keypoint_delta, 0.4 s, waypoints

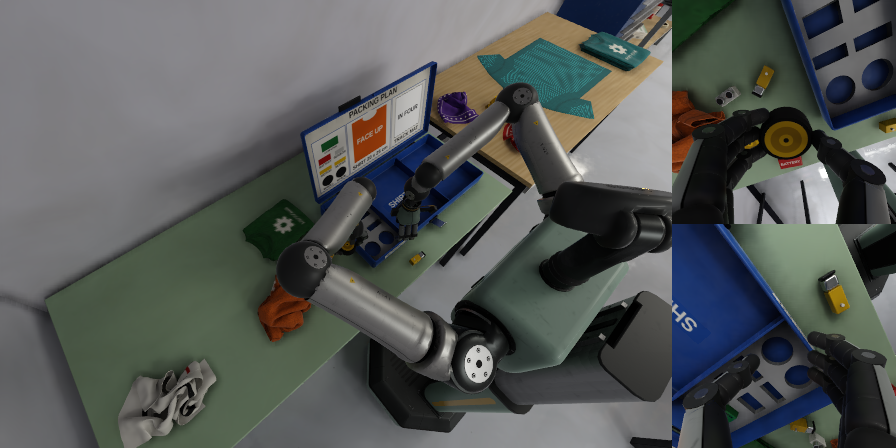R 265 945 565, 1 100 0, 15 0 -99, 53, tips 0 -37 145, 23 34 147, 0 34 147, -23 34 147. L 60 895 468, 0 100 1, 98 0 20, 55, tips 0 39 145, 23 -25 146, 0 -33 146, -23 -25 147. Base. Camera 1053, 2 85 52, 100 -3 0

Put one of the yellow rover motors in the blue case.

R583527432475500486526499514t500501500i500499500m500500500r500500500 L500500500485500497514500503t500487498i500508498m500507499r500509498 B500500500
